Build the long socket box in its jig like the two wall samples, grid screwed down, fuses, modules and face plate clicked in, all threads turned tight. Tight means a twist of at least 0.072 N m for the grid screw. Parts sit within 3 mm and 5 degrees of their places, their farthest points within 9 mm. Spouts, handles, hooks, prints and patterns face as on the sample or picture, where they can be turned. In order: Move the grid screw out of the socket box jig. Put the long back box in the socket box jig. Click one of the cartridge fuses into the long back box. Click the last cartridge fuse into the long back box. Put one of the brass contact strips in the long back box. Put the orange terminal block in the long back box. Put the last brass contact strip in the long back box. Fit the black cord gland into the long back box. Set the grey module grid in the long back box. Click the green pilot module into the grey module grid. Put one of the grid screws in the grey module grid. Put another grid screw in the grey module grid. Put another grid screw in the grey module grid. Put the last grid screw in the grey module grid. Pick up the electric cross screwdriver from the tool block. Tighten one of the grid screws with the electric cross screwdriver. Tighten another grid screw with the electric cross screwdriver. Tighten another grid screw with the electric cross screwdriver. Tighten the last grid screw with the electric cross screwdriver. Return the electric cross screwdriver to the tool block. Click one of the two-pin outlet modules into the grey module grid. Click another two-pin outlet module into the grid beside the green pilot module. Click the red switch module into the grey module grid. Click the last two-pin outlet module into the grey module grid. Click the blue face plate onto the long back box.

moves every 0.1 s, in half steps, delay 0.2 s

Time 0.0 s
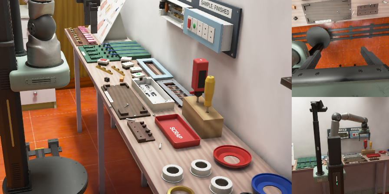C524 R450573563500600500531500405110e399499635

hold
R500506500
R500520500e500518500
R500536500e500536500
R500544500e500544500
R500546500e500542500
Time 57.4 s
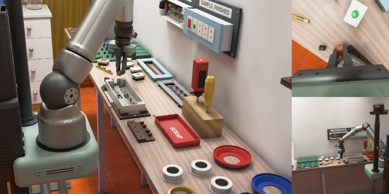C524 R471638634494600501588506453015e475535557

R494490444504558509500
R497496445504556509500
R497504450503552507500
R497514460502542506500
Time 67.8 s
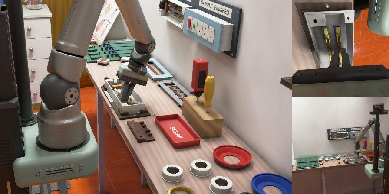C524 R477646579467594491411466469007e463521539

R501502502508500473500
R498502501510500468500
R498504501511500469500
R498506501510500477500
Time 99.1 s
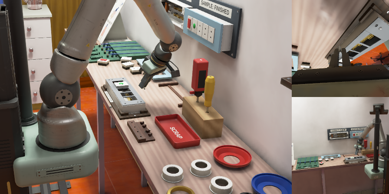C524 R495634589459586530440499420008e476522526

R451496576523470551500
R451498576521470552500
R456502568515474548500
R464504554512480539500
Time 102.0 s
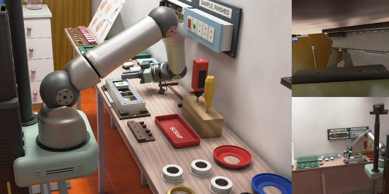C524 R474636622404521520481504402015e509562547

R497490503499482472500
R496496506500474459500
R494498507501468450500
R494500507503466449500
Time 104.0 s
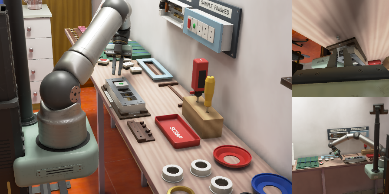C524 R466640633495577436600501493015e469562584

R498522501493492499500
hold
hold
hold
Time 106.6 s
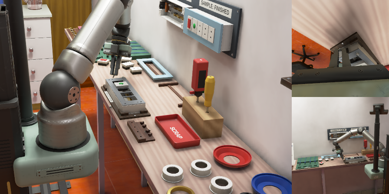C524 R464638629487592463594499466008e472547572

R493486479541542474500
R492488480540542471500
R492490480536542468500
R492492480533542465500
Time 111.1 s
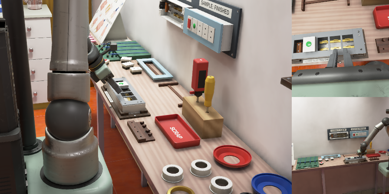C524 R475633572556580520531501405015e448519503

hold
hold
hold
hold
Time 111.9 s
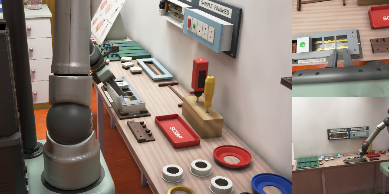C524 R476633570555581519531501405015e450519498

R469518513484500545513
R466526516482500551500
R467530516484500550500
R473538513487500542500
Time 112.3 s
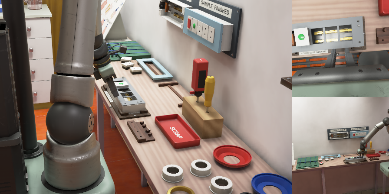C524 R470637572529595509531500405028e456519499

R480544508489498531500
R487536505494498518500
R496524502
R500510500
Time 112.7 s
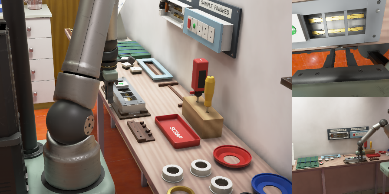C524 R464645574501600500532499405028e467525507

R500504500
hold
hold
R502508499500504500500
R502516499500506500500
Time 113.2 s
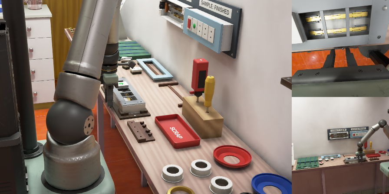C524 R464647575500600500532500405028e469526509

R503518501
R502512499
R500506500
hold
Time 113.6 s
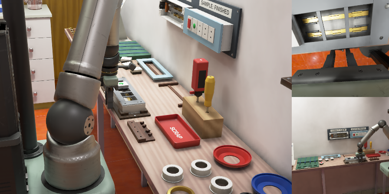C524 R464650575500600500529500404028e469528510

hold
R500500500500502500481
hold
hold
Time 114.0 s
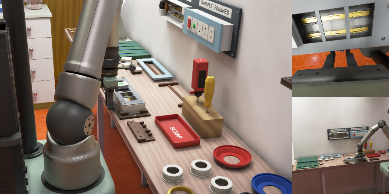C524 R464651575500600500529500404028e469528511

hold
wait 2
R500478500
R503454501500498500500
R510436509500494500500
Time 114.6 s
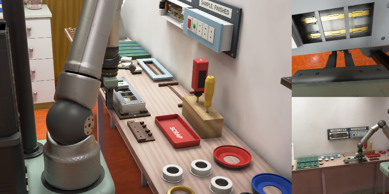C524 R464650575500600500528500404019e469528511

R523430523498488501500
R545438546498476501500
R569456569500466500500
R581480581500460500500
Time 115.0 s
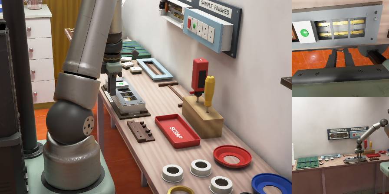C524 R468636578500600500536500407019e469524505

R582504583500458500500
R579532582502460499500
R571552573502464499500
R546562548502474499500
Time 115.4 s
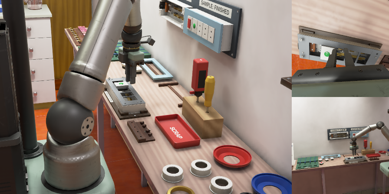C524 R483632594499600499559500419019e479533514

R523564525502486499500
R508554510
R501542502
R497522499
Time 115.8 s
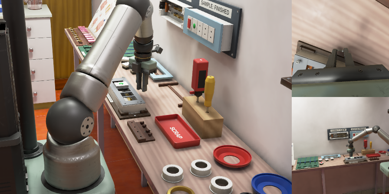C524 R495647605500600500574500433019e487546524

hold
R500500500
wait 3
R500500500500500500510
R500500500500500500509
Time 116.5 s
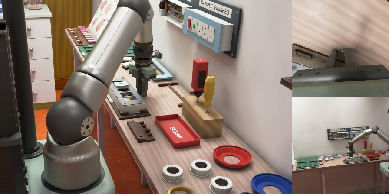C524 R495651605500600500574500433019e487549526

hold
hold
R500496500
R500488500
R500480500498506501500
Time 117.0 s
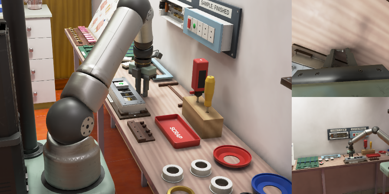C524 R495651605500600500574500433028e487549526

R497480499495514504500
R493484499491526510500e510510504
R490488497487540516500
R490490497485548521500
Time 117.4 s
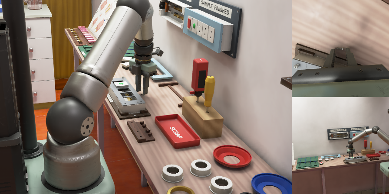C524 R495648605499600499572500430028e487548526

R492492497486552523500
R495496498489554526500
R495496498492554527500
R496496500494554528488
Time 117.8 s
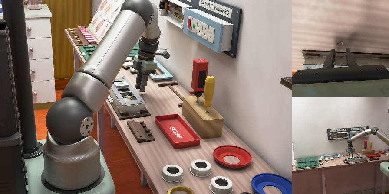C524 R493645605484598492547500412028e490552527

R498496501496554528500
R503498501501554528500
R503498501505554528500
R504498500507554527500
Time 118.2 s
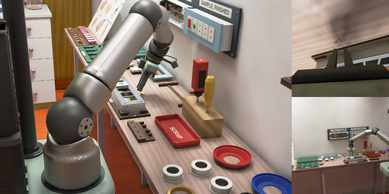C524 R492644605462592498506500400016e497554524

R505500502509554527500
R510500503511554526500
R512500504514552524500
R512502504515550520500
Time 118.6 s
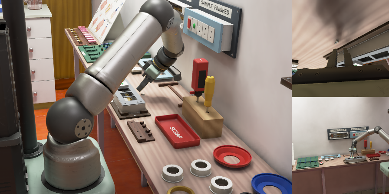C524 R492644605447582521464500407016e505551515

R512502502513544516500
R507504501511532511500
R505510502507518506500
R501510502503506503500
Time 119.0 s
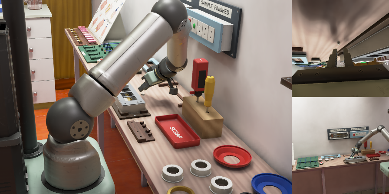C524 R495644606449568552428499430016e513549505

hold
R500500500
hold
hold
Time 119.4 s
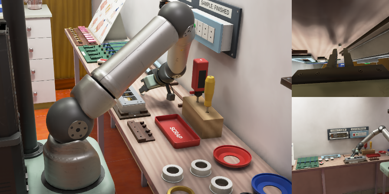C524 R496646606451564559423499437016e516550502

R500514500
R500524500502498499500
R498518501
R500506500500500500500
hold
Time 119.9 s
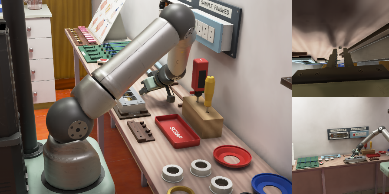C524 R496648606451564559423500436016e517552502

hold
R500500500500500500484
hold
hold
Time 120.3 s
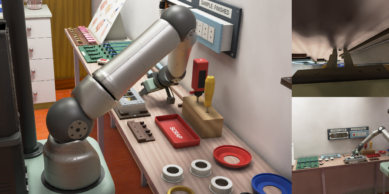C524 R496649606451564559423500436016e518553503

hold
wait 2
R500492500
R500480500
R498466494497500497500
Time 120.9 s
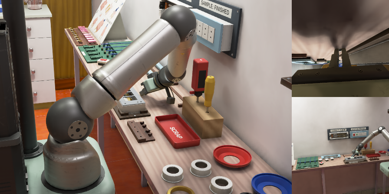C524 R496649606451564559423500436008e518553503

R494458485490498491500
R486454465476496479500
R477454445461494468500e377406505
R475460434455494460500
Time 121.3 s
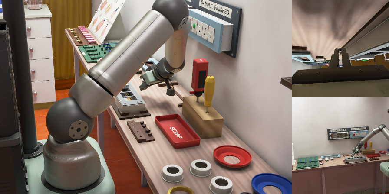C524 R495641603454570554424500435008e512546502

R476472430455494458500
R476482430453494459500
R476488430452494457500
R476494430454492456500
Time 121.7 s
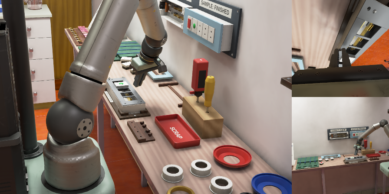C524 R489633589476594526427500432008e485528503

R476496430456492455500
R477500429455494454500
R476504430457494453500
R479508439462494460500
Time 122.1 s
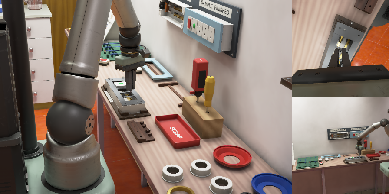C524 R484632574508599492430500428008e466523504

R484510450468494465500
R489512468480496478500
R491514484489498489500
R500510494
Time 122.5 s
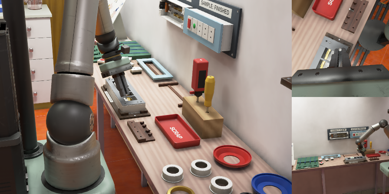C524 R480633562534589470433500426008e455525509

R499504498
hold
hold
hold
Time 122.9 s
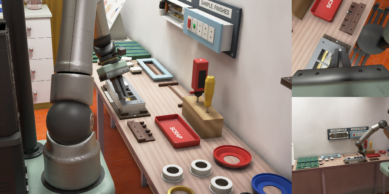C524 R479635560538586466434500425008e453526511

hold
R500502500
R503506501501500497500
R503510501
R500510500
R500510500
R500508500
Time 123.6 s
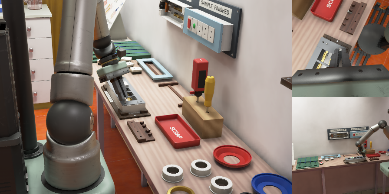C524 R479636560539586466434501425008e453526512

hold
hold
hold
hold
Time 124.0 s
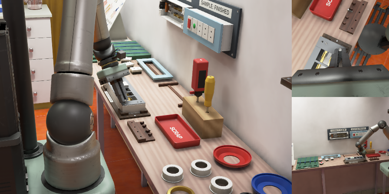C524 R479638560539586466434501425008e453527513

hold
hold
R499500503
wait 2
R500500500500498500510
R500500500500498500507
hold
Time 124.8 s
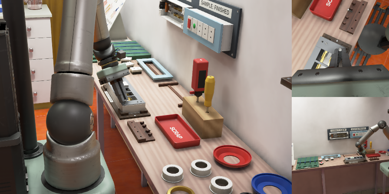C524 R479638560539585466434501425008e453527513

hold
hold
R500494500
R500484500500502500500
R509482485506508504500
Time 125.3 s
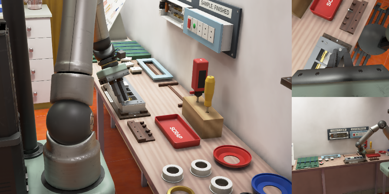C524 R479638560540585466434501425015e453527513

R523486462512516513500
R540492438521526519500
R552500420528536525509
R558508409533542528500
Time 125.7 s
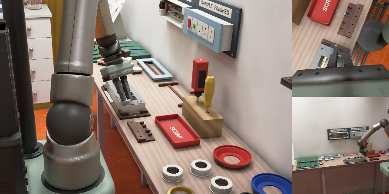C524 R483634555531590469428501431015e455523507

R558516409536542524500
R551528419534536519500
R544540432529530514500
R529540456519520509500
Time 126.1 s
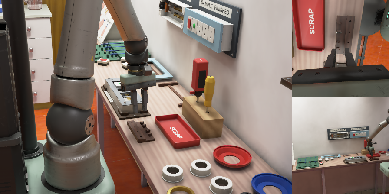C524 R495637535506599488410501457024e462515487

R513532479508508503500
R502520495
R500508500500500500500
hold
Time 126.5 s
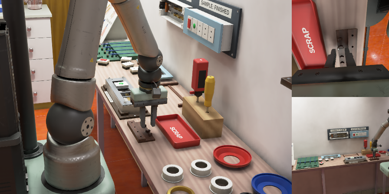C524 R500645527500600500405500468024e466514483

hold
hold
R500508500
R498518501
R498520501
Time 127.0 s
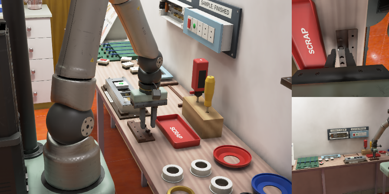C524 R500645527500600500405500468024e467515483

R500514500
hold
R500502500
R500500500500500500485
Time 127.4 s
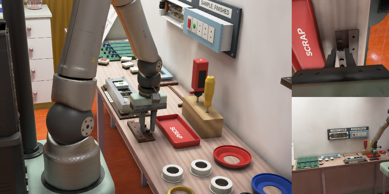C524 R500649527500600500405500468024e468516486

hold
hold
hold
hold
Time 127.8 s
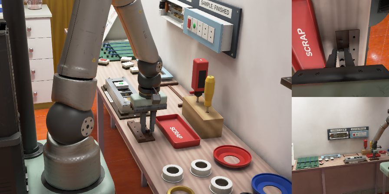C524 R500649527500600500405500468019e468516486

hold
R497492503
R497484508
R499476507
R499472509500498500500
R503478523500486500500
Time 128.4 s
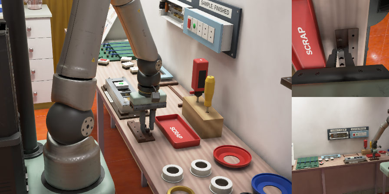C524 R500647528500600500405500468019e468516485

R509486542500472500500
R514492566500456500500
R516494582500444500500
R519500589500438500500
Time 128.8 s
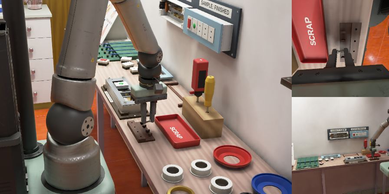C524 R501643533500600500409500457019e467515485

R520502591500436500500
R518506592500438500500
R518514592502438499500
R516526580503446501500
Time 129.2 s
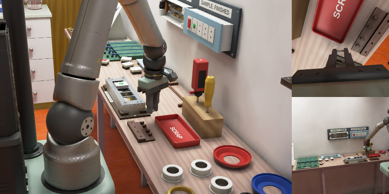C524 R505642552500600499438499421019e473521496

R514534566500456500500
R509532537502474499500
R502524514502490499500
R501512502
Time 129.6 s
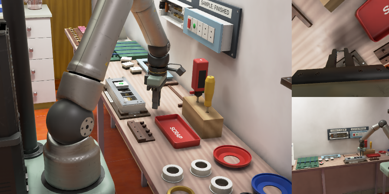C524 R509647570500600499475499403019e481530508

hold
R499500498500500500500
hold
R500500500500500500510
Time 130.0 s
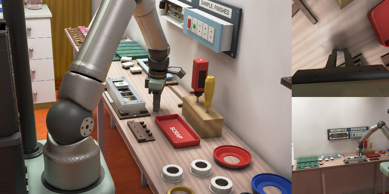C524 R509651572500600500480500402019e482532510

R500500500500500500509
hold
hold
hold
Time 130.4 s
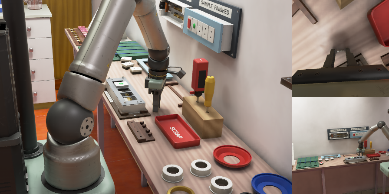C524 R509651572500600500480500402028e482532510

R500490500
R502480499501496502500
R502474499501484508500
R500474500501470513500
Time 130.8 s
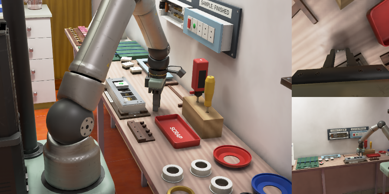C524 R509649572500600500481500402028e482531510

R501476502499456513500
R500480500499444513500
R500484500497440514500
R500488500497440514488
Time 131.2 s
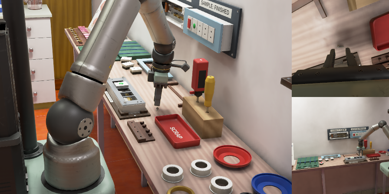C524 R509644572491600499508499400028e486531506

R501494502495440513500
R502494499493440514500
R500496500490440513500
R500498500488442513500
